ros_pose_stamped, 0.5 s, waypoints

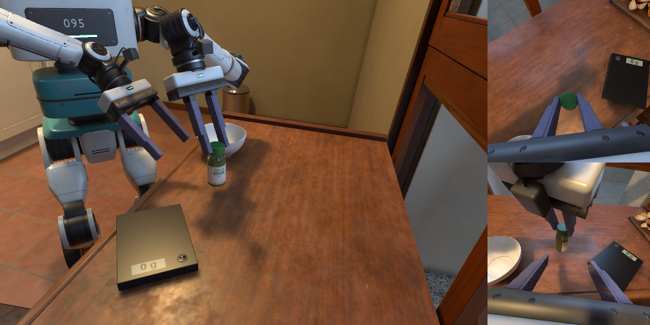R 501 135 116, 62 45 -64, 59 -81 0, 93. L 568 218 127, 42 13 -90, 28 -96 -1, 38. Camera 1121 -28 436, -75 43 -50, 48 88 4
right_pose: {position: {x: 0.5010, y: 0.1350, z: 0.1161}, orientation: {x: -0.861, y: -0.279, z: -0.403, w: 0.131}}
right_gripper: {position: 0.0926}
left_pose: {position: {x: 0.5679, y: 0.2177, z: 0.1275}, orientation: {x: -0.964, y: -0.137, z: -0.223, w: 0.035}}
left_gripper: {position: 0.0382}

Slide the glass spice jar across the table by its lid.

right_pose: {position: {x: 0.5084, y: 0.1550, z: 0.0718}, orientation: {x: -0.815, y: -0.295, z: -0.468, w: 0.170}}
left_pose: {position: {x: 0.5543, y: 0.1973, z: 0.1018}, orientation: {x: -0.965, y: -0.139, z: -0.219, w: 0.031}}
left_gripper: {position: 0.0622}
